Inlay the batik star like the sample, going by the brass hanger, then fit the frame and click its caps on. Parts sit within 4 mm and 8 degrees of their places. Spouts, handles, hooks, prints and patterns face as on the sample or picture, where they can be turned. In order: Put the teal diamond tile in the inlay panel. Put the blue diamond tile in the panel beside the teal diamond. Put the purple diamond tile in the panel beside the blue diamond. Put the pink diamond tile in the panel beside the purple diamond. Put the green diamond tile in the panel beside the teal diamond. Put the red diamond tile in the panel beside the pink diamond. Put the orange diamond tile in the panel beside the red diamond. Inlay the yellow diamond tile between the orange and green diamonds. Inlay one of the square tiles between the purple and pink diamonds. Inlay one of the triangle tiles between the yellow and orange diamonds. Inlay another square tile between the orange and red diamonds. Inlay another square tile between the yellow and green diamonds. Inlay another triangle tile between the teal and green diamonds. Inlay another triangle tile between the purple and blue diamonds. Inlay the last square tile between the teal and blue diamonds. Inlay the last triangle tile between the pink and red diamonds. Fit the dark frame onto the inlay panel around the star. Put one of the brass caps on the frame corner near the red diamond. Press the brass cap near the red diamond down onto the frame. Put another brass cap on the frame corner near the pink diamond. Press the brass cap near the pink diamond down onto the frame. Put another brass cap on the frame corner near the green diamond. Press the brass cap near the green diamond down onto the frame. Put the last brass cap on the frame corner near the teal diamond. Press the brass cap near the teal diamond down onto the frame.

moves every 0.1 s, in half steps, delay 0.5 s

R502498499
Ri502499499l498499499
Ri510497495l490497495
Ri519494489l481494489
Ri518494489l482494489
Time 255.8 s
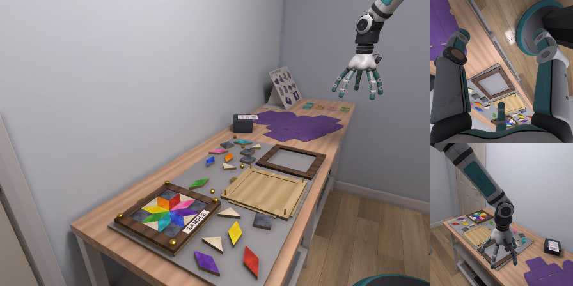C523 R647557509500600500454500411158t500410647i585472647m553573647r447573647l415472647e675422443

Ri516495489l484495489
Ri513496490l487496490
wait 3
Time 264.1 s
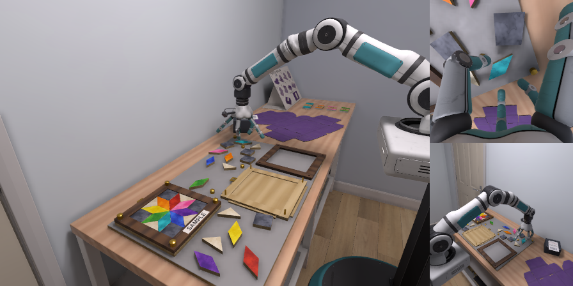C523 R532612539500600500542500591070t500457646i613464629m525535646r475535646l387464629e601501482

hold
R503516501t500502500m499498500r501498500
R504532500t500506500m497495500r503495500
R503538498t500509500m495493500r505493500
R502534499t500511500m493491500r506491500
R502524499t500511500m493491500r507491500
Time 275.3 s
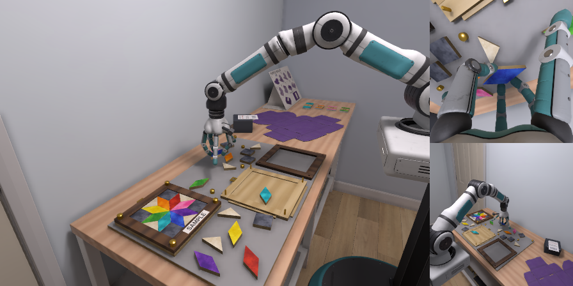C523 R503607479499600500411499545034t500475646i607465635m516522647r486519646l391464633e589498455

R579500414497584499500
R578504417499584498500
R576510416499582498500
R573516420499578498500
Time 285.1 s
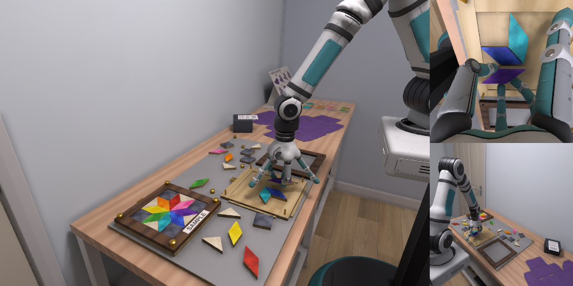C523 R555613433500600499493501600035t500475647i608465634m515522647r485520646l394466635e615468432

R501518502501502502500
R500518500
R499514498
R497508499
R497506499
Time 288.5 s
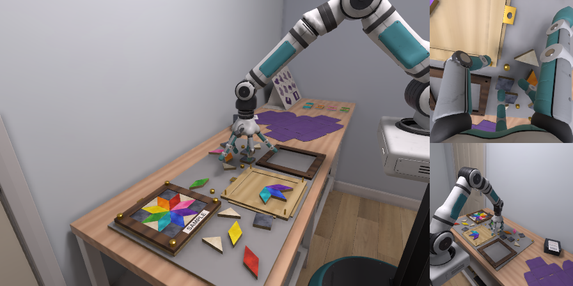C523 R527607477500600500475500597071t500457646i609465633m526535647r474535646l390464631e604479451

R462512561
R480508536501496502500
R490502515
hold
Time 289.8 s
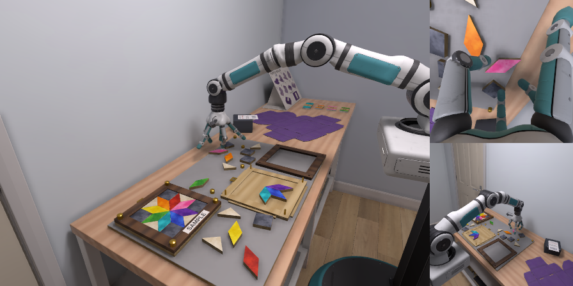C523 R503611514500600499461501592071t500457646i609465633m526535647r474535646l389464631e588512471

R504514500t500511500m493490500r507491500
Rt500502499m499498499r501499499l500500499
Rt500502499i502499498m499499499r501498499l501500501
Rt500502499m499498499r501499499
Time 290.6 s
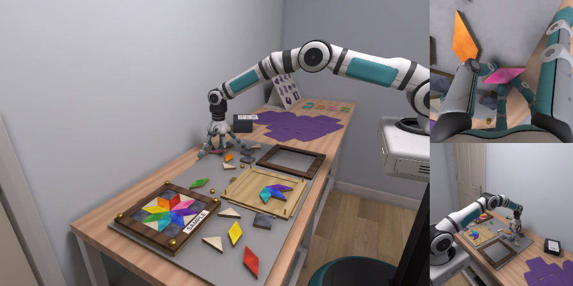C523 R503621514499600500461500592038t500473646i609465633m516522647r484522646l389464631e586517471

R503484501
R502468499i499500501
R508450490500498500500
R519442477500494500500
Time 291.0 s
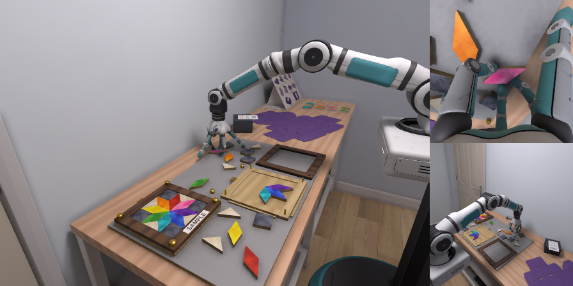C523 R503621514499600500461500592036t500475646i609465633m516522647r485521646l391464632e586517471

R536446455500490500500i500500499m498498499
R552460431500488500500
R565478411499484498500
R574492399499480498500
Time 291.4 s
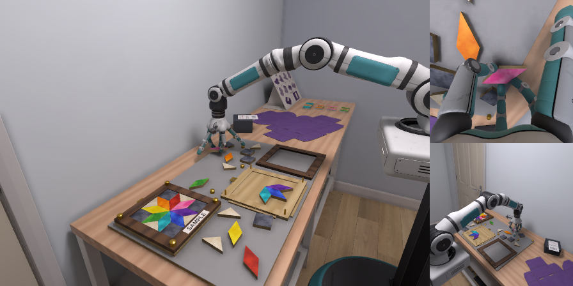C523 R503617514499600500461500592036t500475646i610465632m516522647r485521646l393465634e587515471

R578498394500478500500
R577498392500478500500
R577498392499480498500
R578500394499480498500
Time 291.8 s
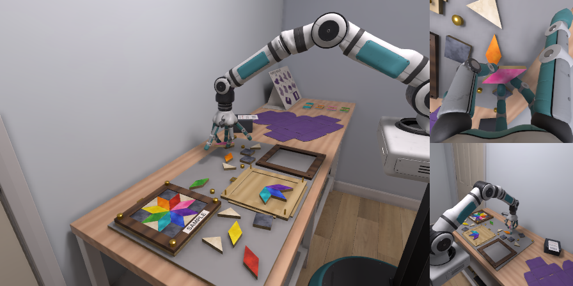C523 R512607502499600500454499589036t500475646i606466635m515522647r485521646l393465634e593498465

R578506394499480498500
R577512397499480498500
R569520406499482498500
R559524420497484499500
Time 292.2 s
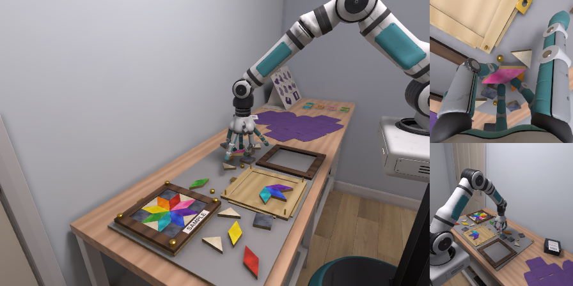C523 R528607478499600501440499580036t500475646i605466636m515522647r485521646l393465634e602481454

R541522444497488499500m500497499
R526516470499494498500
R513508487
R505500497498498501500
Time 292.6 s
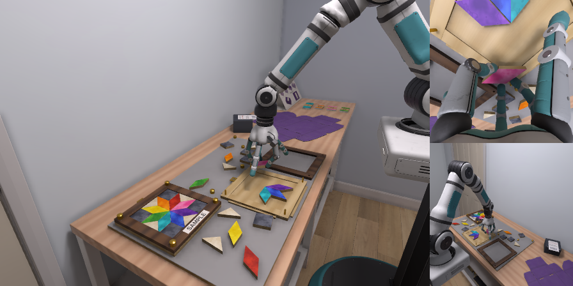C523 R545609455499600501428499570036t500475646i605466636m515522647r485521646l393465634e611471443

hold
hold
R503508501500504500500
R503516501500506500500
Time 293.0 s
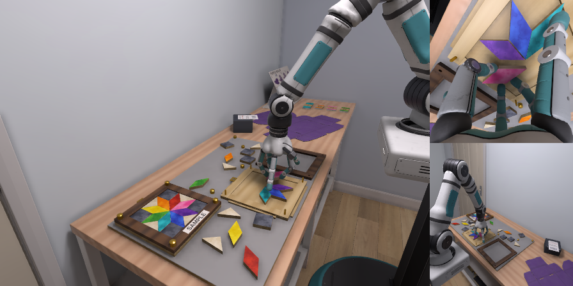C523 R553614444500600501423500564036t500475646i605466636m516522647r485521646l393465634e613469438

R500518500
R499514498
R500510496
R501506497
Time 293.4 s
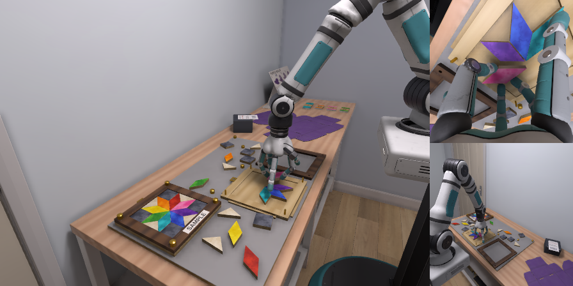C523 R553614444499600500423500564036t500475646i605466636m516522647r485521646l393465634e613469438

R502506499
R502506499
hold
hold
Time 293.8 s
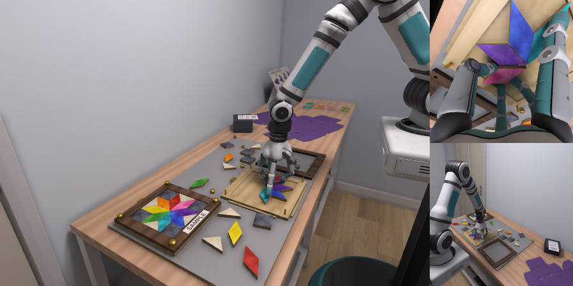C523 R552618443500600500425500566036t500475646i605466636m516522647r485521646l393465634e610471438

Rm498498499
hold
Rt500501500i504499497m498499499
Ri501500499m500499500
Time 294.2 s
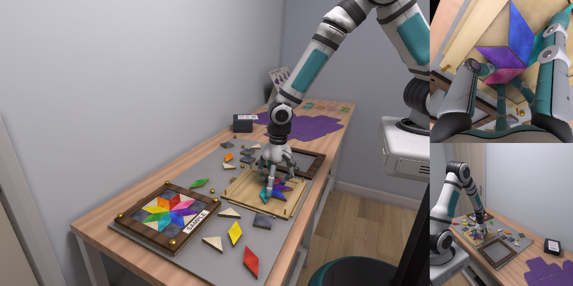C523 R552620443500600500425500566036t500475646i605466636m516522647r485521646l393465634e609472438

R503500501t500499500i500499500m501500500
Ri499500501r499501500
Rt500499500i498500501m501501500
Rt500498500i499501501m501501500r499502500
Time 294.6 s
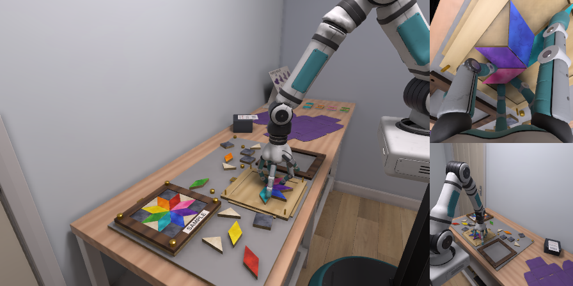C523 R552620443500600500425500566036t500475646i605466636m516522647r485521646l393465634e609472438

R503494501t500497500m503503500r498503500
R503482501t500493500i503499498m504505500r496506500l498499498
R501472502t500490500i505498496m506508500r494509501l496499497
R501472502t500488500i506498495m506509500r492511501l495499496
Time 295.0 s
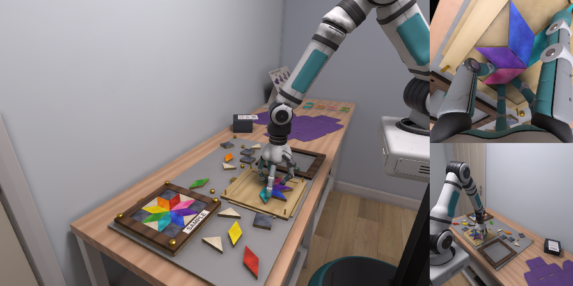C523 R552620443500600500425500566037t500474646i606465635m516522647r485521646l393465634e609472438

R494476501500502500500t500490500m506508500l496499497
R469472503500506500500i504499497
R441468503500508500500t500497500m502503500
R410472506500514500500r499501500l499499499
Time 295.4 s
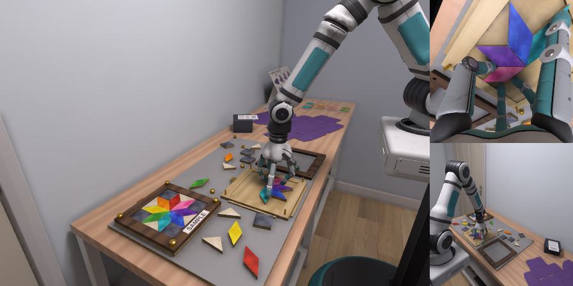C523 R552617443499600500425500566047t500469646i606466635m519526647r482525646l392465634e610471437

R383478508500520500500
R367488508500522500500
R361496507500520500500l499500499
R370500506500520500500
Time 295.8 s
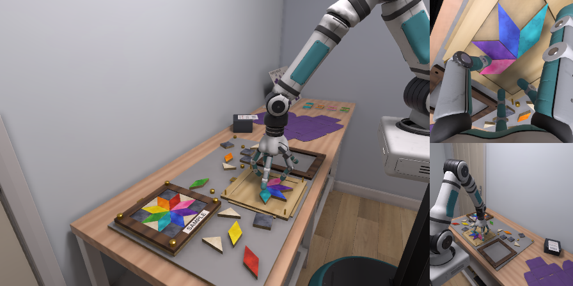C523 R547611443499600500427500568069t500458647i611464631m525534647r475534647l388464631e612470437

R380502507499520503500
R392506507500518504500
R404508507499514503500l498499498
R419508505501512502500
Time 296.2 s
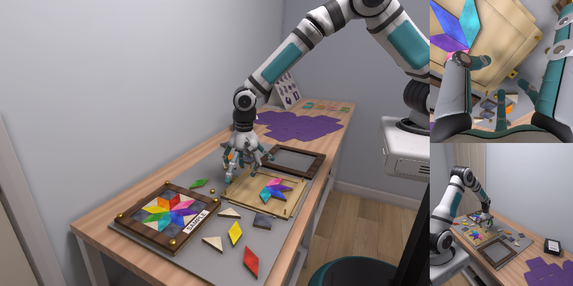C523 R520608445501600500437500578070t500457647i612464630m526535647r475535647l388463630e601479438

R442508505501510502500
R466504502499506503500l499500499
R487500501
hold
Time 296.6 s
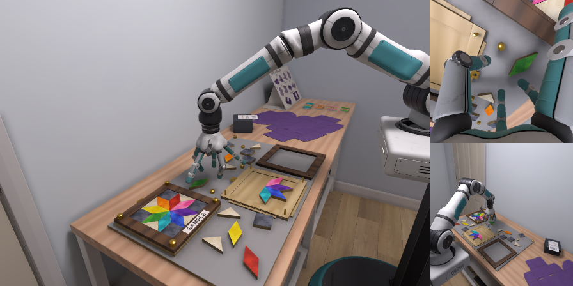C523 R494609446501600500449500586070t500457647i612464630m526535647r475535647l389464631e586497439

hold
R503514501t500502500m498498500r502498500
R503532501501500502500t500506500m496495500r504495500
R503540501t500509500m494492500r506492500
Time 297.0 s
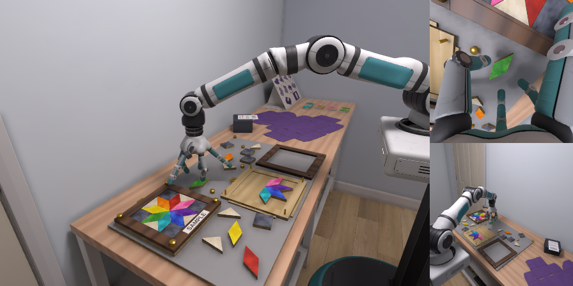C523 R483611446501600500454500589070t500457647i612464630m526535647r475535647l387463629e578513439

R503536501t500511500m493491500r507491500
R503526501t500511500m493490500r507490500
R501512502t500511500m493490500r507490500
Rt500502499i499500501m499498499r501498499l499500499
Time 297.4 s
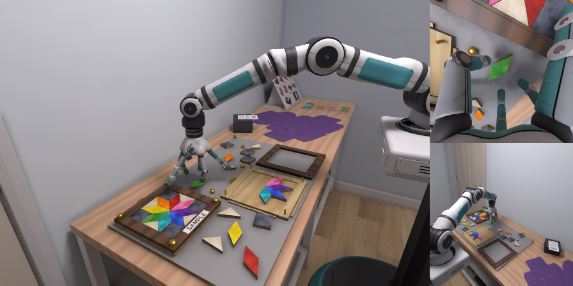C523 R483614446500600500454500589068t500458647i612464630m525534647r475534647l389464631e578514439

Rt500502499i497501502m498498499r502498499l501500500
R504498500t500503499i496501503m499498499r502498499
Ri496501503
Rl498499498
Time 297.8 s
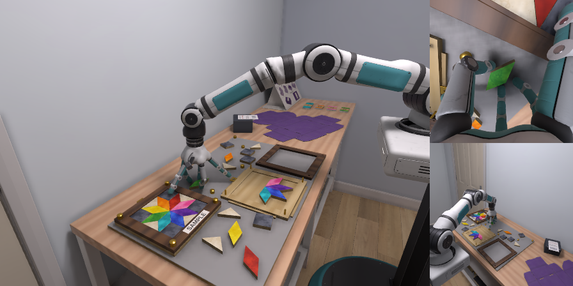C523 R482621446500600500454500589044t500470647i612464630m518524647r483524647l389464631e577518439

Rr501497499
Rt500501500l497499497
hold
R504490502
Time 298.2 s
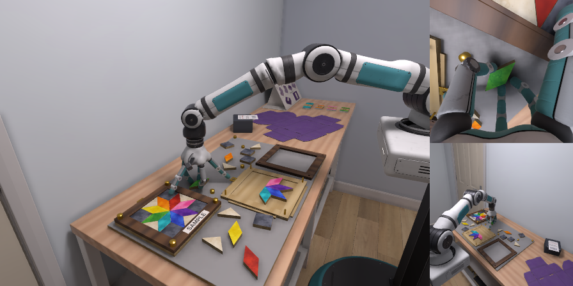C523 R482622446499600500454500589036t500474646i610464631m515521646r485522647l393465634e577518439

R503478501
R508460498
R517446494
R537444487500502500500
R562454479500504500500
R585470470500504500500
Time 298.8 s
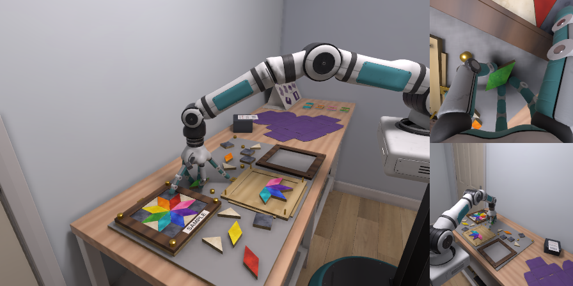C523 R483620446500600500454500589035t500474647i608465633m514519646r485521647l395466636e577518439

R601486462499506498500
R609498459499506498500
R612506457500506500500
R607514461500506500500
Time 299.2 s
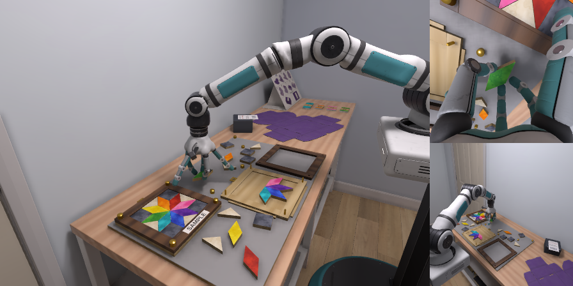C523 R488610444499600500455499589035t500474647i608465633m514519646r485521647l395466636e580508438

R596520465499506498500
R573522474
R547518485499502498500
R525510492499502498500
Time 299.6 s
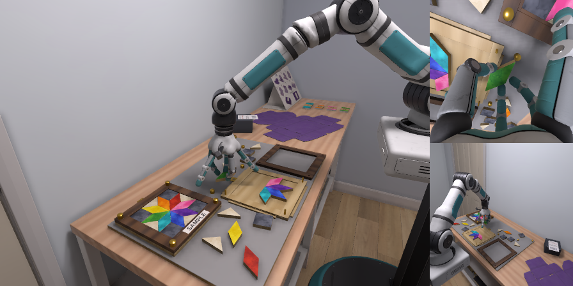C523 R510608436499600500459499591035t500474647i608465633m514519646r485521647l395466636e592488434

R511502495
R504498500
hold
hold
